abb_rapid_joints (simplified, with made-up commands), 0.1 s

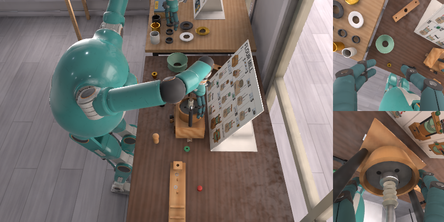R joints 129 37 -106 88 -57 84 -66, 444 -60 146, -25 -22 -94, 66 -75 0, 124, tips 0 -71 146, 12 70 147, -12 70 147. L joints 15 120 32 116 -54 96 -24, 349 334 327, 2 1 -100, 40 -92 0, 54, tips 0 36 145, 12 -35 146, -12 -35 147. Torso joints 429. Base. Camera 413 -934 1221, -6 62 -79, 100 5 -3
T_ROB_R: MoveAbsJ [129.0,37.1,-106.4,87.7,-56.6,84.2,-65.6], v10, fine, tool0;
T_ROB_R: g_MoveTo 124.2;
T_ROB_R: Set_thumb [0.0,-71.1,145.8];
T_ROB_R: Set_index [11.5,70.1,146.5];
T_ROB_R: Set_middle [-11.5,70.2,146.5];
T_ROB_L: MoveAbsJ [14.9,120.1,32.0,115.7,-54.1,96.4,-24.1], v10, fine, tool0;
T_ROB_L: g_MoveTo 54.1;
T_ROB_L: Set_thumb [0.0,36.0,145.3];
T_ROB_L: Set_index [11.5,-35.1,146.5];
T_ROB_L: Set_middle [-11.5,-35.3,146.9];
Set_torso [429.0];
Set_base [0.0,0.0,0.0];

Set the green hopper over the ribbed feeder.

T_ROB_R: MoveAbsJ [129.3,37.3,-106.3,87.9,-56.5,84.3,-65.5], v30, fine, tool0;
T_ROB_R: g_MoveTo 124.5;
T_ROB_R: Set_thumb [0.0,-70.9,146.0];
T_ROB_R: Set_index [11.5,69.4,147.0];
T_ROB_R: Set_middle [-11.5,70.3,146.4];
T_ROB_L: MoveAbsJ [20.2,119.2,24.6,116.6,-56.0,95.2,-28.1], v300, fine, tool0;
T_ROB_L: g_MoveTo 54.2;
T_ROB_L: Set_thumb [0.0,36.9,145.5];
T_ROB_L: Set_index [11.5,-34.8,146.4];
T_ROB_L: Set_middle [-11.5,-35.3,147.0];
Set_base [0.1,0.0,0.0];
